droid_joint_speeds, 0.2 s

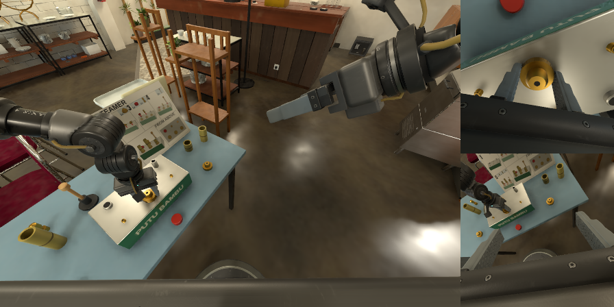R joints 147 47 -97 144 -47 11 -13, 383 -117 480, 45 58 -68, 68 -71 -16, 110. L joints 104 43 -124 131 -65 -8 -165, 392 292 108, 0 0 -100, -37 93 0, 47. Torso joints 737. Base. Camera 127 0 649, 65 0 -76, -1 -100 0

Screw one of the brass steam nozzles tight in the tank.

[-0.01, 0.00, 0.00, 0.02, 0.00, -0.02, 0.00, 0.00, 0.03, -0.03, -0.06, 0.00, 0.05, 0.00, 1.07, 0.47, 0.006, 0.000, 0.000, 0.00]
